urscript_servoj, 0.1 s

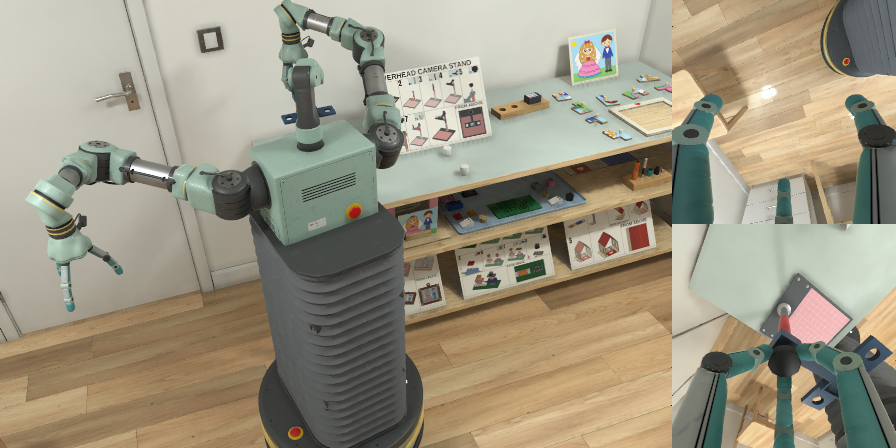R joints 117 26 -98 67 -116 129 -1, 571 -196 346, 0 0 -100, -100 8 0, 30, tips 0 -23 146, 21 12 146, -19 12 146. L joints 102 42 65 113 30 127 66, 49 608 252, 0 0 -100, 0 -100 0, 142, tips 0 82 147, 71 -41 147, -71 -41 147. Torso joints 255. Base. Camera -1269 529 1216, 74 -33 -59, -45 -89 -7
servoj([2.0439, 0.4585, -1.7177, 1.1615, -2.0173, 2.2530, -0.0163]) # right
rq_move(200) # right
set_thumb([0.000, -0.023, 0.146]) # right
set_index([0.021, 0.012, 0.146]) # right
set_middle([-0.019, 0.012, 0.146]) # right
servoj([1.7797, 0.7311, 1.1357, 1.9718, 0.5162, 2.2241, 1.1566]) # left
rq_move(0) # left
set_thumb([0.000, 0.082, 0.147]) # left
set_index([0.071, -0.041, 0.147]) # left
set_middle([-0.071, -0.041, 0.147]) # left
set_torso([0.255])
set_base([0.000, 0.000, 0.0000])

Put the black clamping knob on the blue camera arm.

servoj([2.0208, 0.4609, -1.6698, 1.1592, -2.0788, 2.2978, 0.5077]) # right
rq_move(227) # right
set_thumb([0.000, 0.001, 0.134]) # right
set_index([-0.009, -0.006, 0.127]) # right
set_middle([0.008, -0.004, 0.129]) # right
set_base([0.000, 0.000, -0.0001])
